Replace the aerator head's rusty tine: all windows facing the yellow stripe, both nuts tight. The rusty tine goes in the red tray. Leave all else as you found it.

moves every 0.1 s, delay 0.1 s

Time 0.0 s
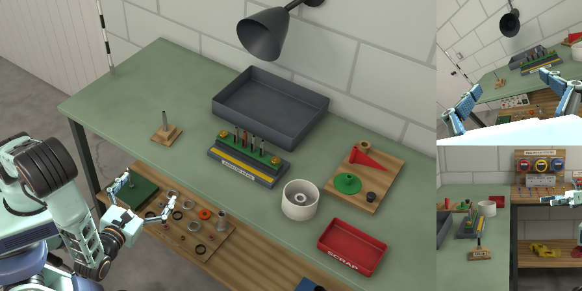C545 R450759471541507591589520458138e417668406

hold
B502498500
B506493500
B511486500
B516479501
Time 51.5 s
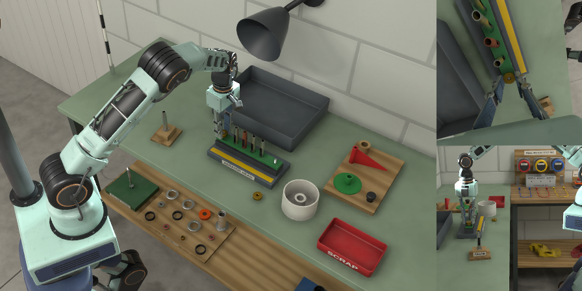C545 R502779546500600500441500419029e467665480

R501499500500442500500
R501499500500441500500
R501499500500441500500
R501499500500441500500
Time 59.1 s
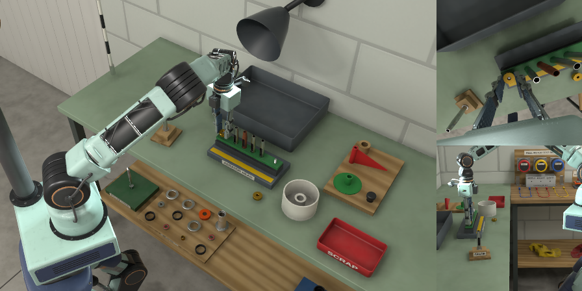C545 R502779546500600500580500440028e477673471

hold
R499500500500498500500
R499500500
hold
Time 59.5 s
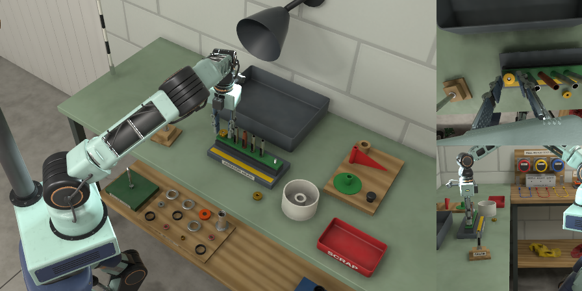C545 R502779546500600500590500457039e479674470

hold
R500500500500525500500
R500500500500550500500
R499500500500558500500
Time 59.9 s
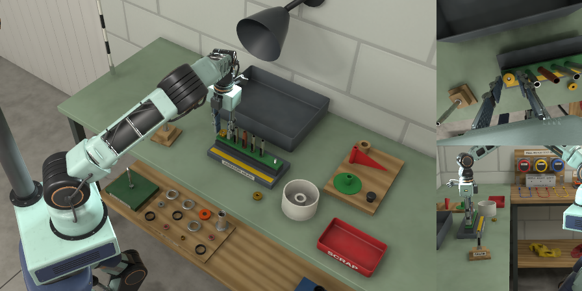C545 R502779546500600500576500436039e478673471

R500500500500559501500
R500500500500559501500
R500500500500559500500
R500499500500558500500
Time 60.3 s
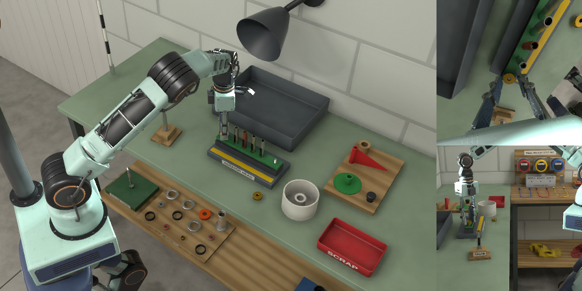C545 R502779546500600500497500400039e472668475

R500500500500558500500
R500500500500559500500
R499500501500559500500
R500499500500559500500
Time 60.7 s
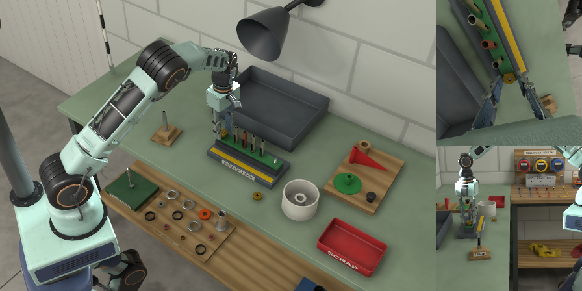C545 R502779546500600500421500439039e466664480

R500500500500559501500
R500500500500559501500
R500500500500558500500
R500500500500559500500
